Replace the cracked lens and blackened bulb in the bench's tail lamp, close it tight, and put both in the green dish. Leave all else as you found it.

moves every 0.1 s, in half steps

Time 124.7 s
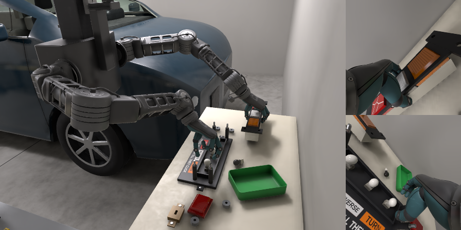C527 R520642440494598480594499467047t515516624i524578625m506578625r490541565e440569397 L591648518511596524408501538052t515488625i524421625m506421625r489457556e514565584

R494490487550512485500
R495500493529508492500
hold
R500502498504502499500
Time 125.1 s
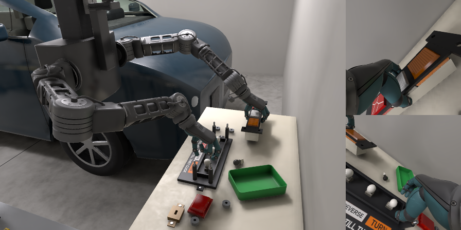C527 R520642440499600499593500462047t515516624i524578625m506578625r490540566e431571390 L591648519511596524408501538052t515488625i524421625m506421625r489457556e514565584

hold
R500500498502500500500
hold
hold
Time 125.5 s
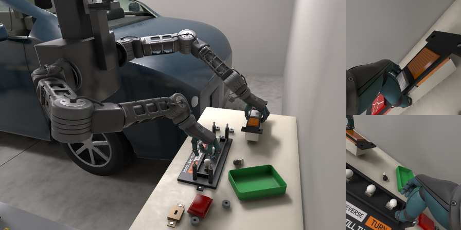C527 R519642440499600500593501462047t515516624i524578625m506578625r490540566e430572390 L591648518511596524408501538052t515488625i524421625m506421625r489457556e514565584

hold
R509518509t500505500i500495500m500495500
R514534516500500498500
R512544514m500495500
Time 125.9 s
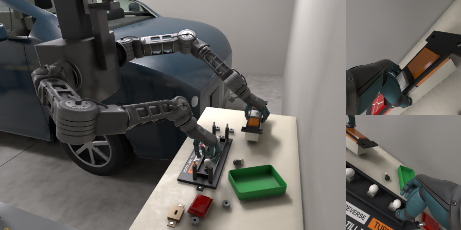C527 R521646442500600500593500462039t515520624i524574625m506574625r490540566e432573391 L592648518511596524408501538052t515488625i524421625m506421625r489457556e514565584

R505540505t500504500i500496500m500495500
R500526500500502500500i500496500m500495500
Rt500504500i500496500m500495500
Rt500504500i500496500m500495500
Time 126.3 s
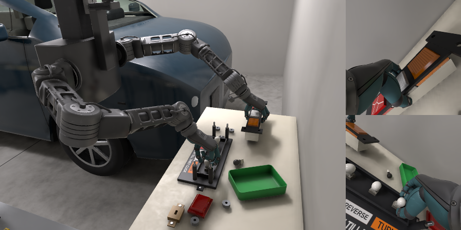C527 R521651442500600500592500461030t515523624i524569625m506568625r490540566e433577392 L591648518511596524408501538052t515488625i524421625m506421625r489457556e514565584

Rt500504500i500496500m500495500
Rt500504500i500496500m500495500
Rt500504500i500496500m500495500
Rt500504500i500496500m500495500
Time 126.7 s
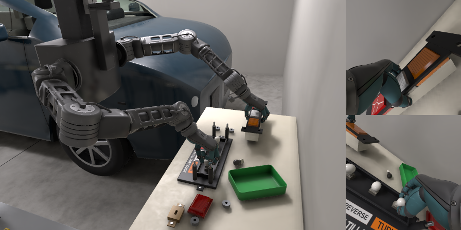C527 R521651442500600500592500461020t515528624i524564625m506562626r490540566e433577392 L591648518511596524408501538052t515488625i524421625m506421625r489457556e514565584

R502500500t500504500i500496500m500500499
R500500500500498500500t500499500i500495500m500501500
R500500500t501511497i499496499m500494498r500500499
Rt502520493i498492497m499489496r500500497
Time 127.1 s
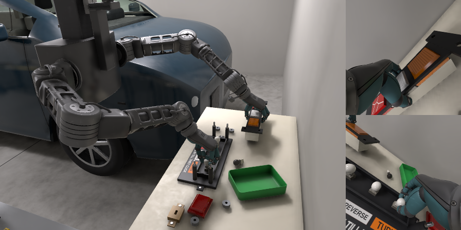C527 R522651442500600500593500462017t515530624i524562626m507561625r490540566e433576392 L592648518511596524408501538052t515488625i524421625m506421625r489457556e514565584

hold
R500502500t502524492i498489496m499489495r500500497
R500506500t503531487i498484494m500485493r500500497
R498512502t503531486i498483493m500484492e505498503
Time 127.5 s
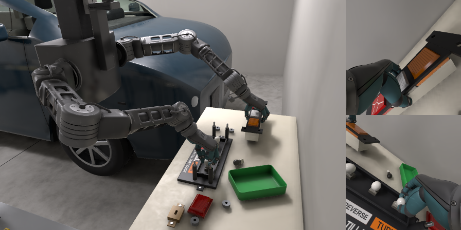C527 R521651442500600500593500462014t515532624i524562625m507560625r490541561e433577392 L591648518511596524408501538052t515488625i524421625m506421625r489457556e514565584

R496516503t504534484i497481492m499482491r500500497
R495522505t505538481i496479492m498480490
R493526505t506542477i496477490m498479488r500501497
R491530505t507544475m500478488
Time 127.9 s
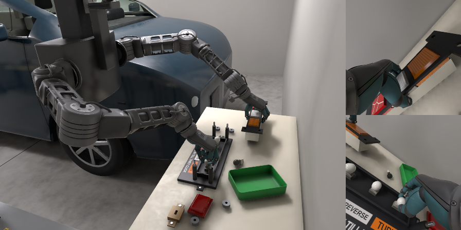C527 R521651442501600500593499462011t515533623i528561625m505557623r490541558e433576392 L592648518511596524408501538052t515488625i524421625m506421625r489457556e514565584

R491532505r500501498
R493532507i491480491r500501498
R495532507
hold
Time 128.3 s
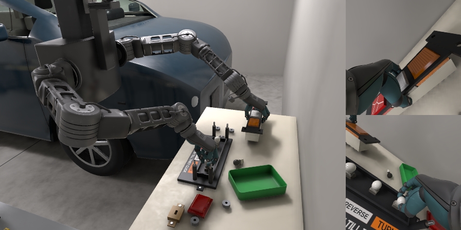C527 R521651442501600500593499462010t515534623i529561625m505557624r490542556e433576392 L592648518511596524408501538052t515488625i524421625m506421625r489457556e514565584

hold
hold
R497516505
R500502500
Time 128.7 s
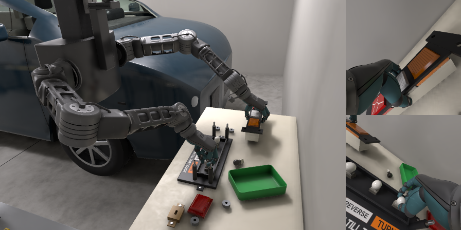C527 R521651442501600500593499462010t515534623i529561625m504558624r490542556e433576392 L592648518511596524408501538052t515488625i524421625m506421625r489457556e514565584

R502498500
R502494500
R502494502
R502494502
Rt506540476i491478490m500478487r499501500
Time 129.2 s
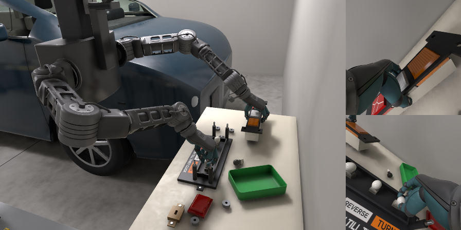C527 R521651442500600500593500462010t515535623i529562625m504558625r490542556e433576392 L591648518511596524408501538052t515488625i524421625m506421625r489457556e514565584

hold
hold
R502494500500502500500t503522491i497487496m500488494 L491484491
Rt500501500i501499500m500499500r501499500 L479466479
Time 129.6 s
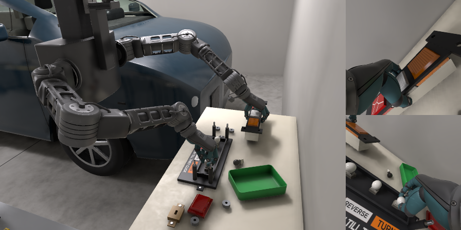C527 R521651442500600500593500462011t515535623i525564625m505558625r489543556e433576392 L591647518511596524408501538052t515488625i524421625m506421625r489457556e514564584

Rt500498500i502501500m500502500 L465442465
R502492500t500497500i502503500m500504500 L453428454500500502500
R500476502t500490499i501509499m500512499r500499502 L444414445e496454488
R498456502t501476500i499520499m501526499r500499505 L439412440500498502500e495450479
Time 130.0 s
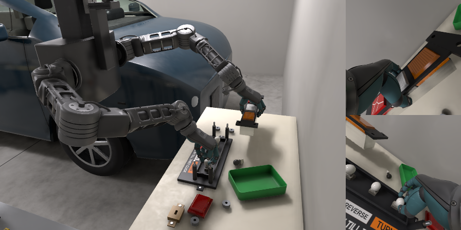C527 R521648442500600500592500462021t515530623i528568625m504564625r490542556e433575392 L581633509510597524408500538052t515488625i524421625m506421625r489457556e514557583

R498436498t500473501i499523500m501527500r500498506 L428428432e496458470
R494430489t500481501i497516500m501518500r500499506 L418450423e496470460
R481442454m501507500r500499505 L411474418e498480446
R468462418i498501500 L409490414e497486438
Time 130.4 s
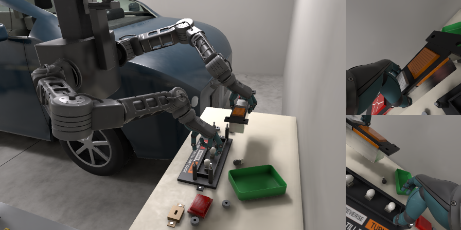C527 R520635439500600500592500462071t515504624i525590625m505590625r490540564e429569389 L565622494510597524407500537052t515488625i524421625m506421625r489457556e513550576

R458476393i499500500r500500502 L405500413e496492430
R456484389 L405500413e494498426
R456490393 L411500416e489498423
R462490402 L414498419e485498423
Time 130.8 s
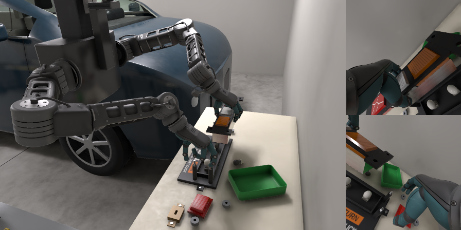C527 R511632417500600500592500462072t515503624i524590625m506590625r490540566e410567381 L546622475510597524407500537052t515488625i524421625m506421625r489457556e512549561

R471490425 L425498430e484500432
R483494452 L439500442e484500442
R493498477 L462514463
R499500492498500500500 L479530481
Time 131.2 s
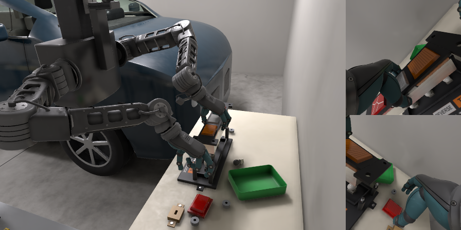C527 R506630405500600500592500462072t515503624i524590625m506590625r490540566e401567378 L533624463510597524407500537052t515488625i524421625m506421625r489457556e509550548

L493542493
L498544498
L500538500
L500528500
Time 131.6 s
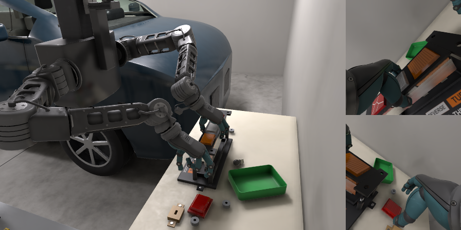C527 R507630405500600499592500462072t515503624i524590625m506590625r490540566e401567378 L532632462510597524407500537052t515488625i524421625m506421625r489457556e509555546

L502516500
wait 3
L500498500
hold
hold
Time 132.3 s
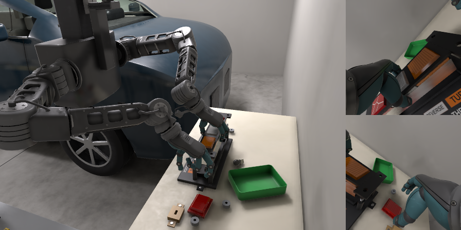C527 R507630405500600499592500462072t515503624i524590625m506590625r490540566e401567378 L532635462510597524407500537052t515488625i524421625m506421625r489457556e509556546

L502516500
L502532500e499512492
L500540498e499518490
L500532498e499514492
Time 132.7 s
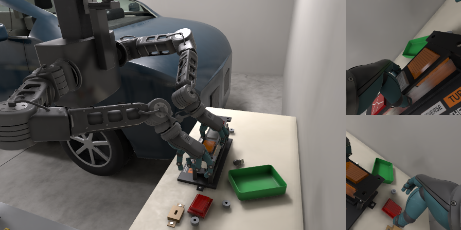C527 R507630405500600499592500462072t515503624i524590625m506590625r490540566e401567378 L532640462510597524407500537052t515488625i524421625m506421625r489457556e509558544

L500522500
L500510500
L502502498
L504500499
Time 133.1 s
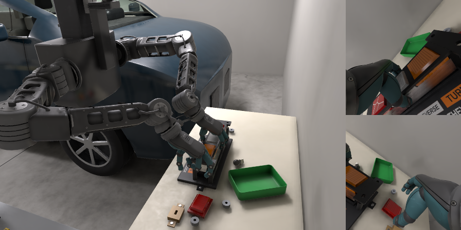C527 R507630405500600499592500462072t515503624i524590625m506590625r490540566e401567378 L532644462510597524407500537052t515488625i524421625m506421625r489457556e509560544

L502498502
L499498504
L496500503
L496500501
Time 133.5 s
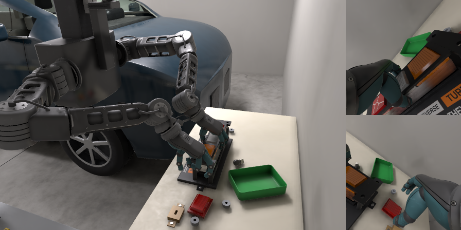C527 R507630405500600499592500462072t515503624i524590625m506590625r490540566e401567378 L532644462510597524407500537052t515488625i524421625m506421625r489457556e509560544

L497500496
L497498494
L501500494
L503500495
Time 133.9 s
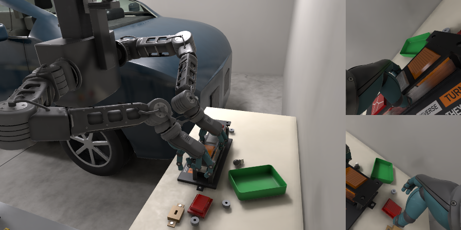C527 R507630405500600499592500462072t515503624i524590625m506590625r490540566e401567378 L532644462510597524407500537052t515488625i524421625m506421625r489457556e509561543

L504500499
L502500502
L501502504
hold
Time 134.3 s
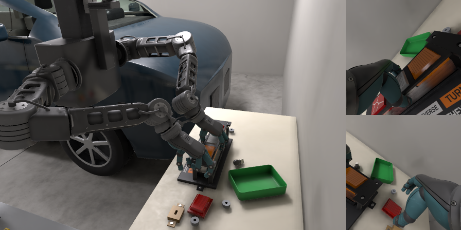C527 R507630405500600499592500462072t515503624i524590625m506590625r490540566e401567378 L532645462510597524407500537052t515488625i524421625m506420625r489457556e509561543

hold
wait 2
L500496498
L499494496502500500500
hold
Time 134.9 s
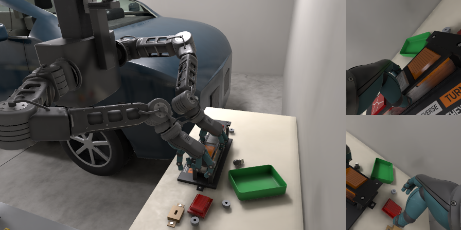C527 R507630405500600499592500462072t515503624i524590625m506590625r490540566e401567378 L532645462510596525407500537052t515488625i524421625m506420625r489457556e509561543

L499496496
L500500498498500500500
hold
L500502500
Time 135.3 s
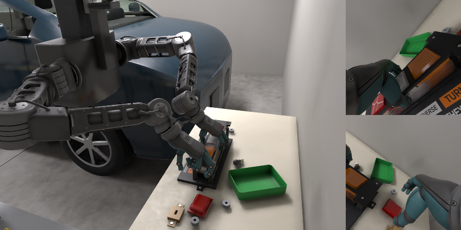C527 R507630405500600499592500462072t515503624i524590625m506590625r490540566e401567378 L532645461510597524407500537052t515488625i524421625m506420625r489457556e509561543

L500504500
L500508502
L502510502
L502510502
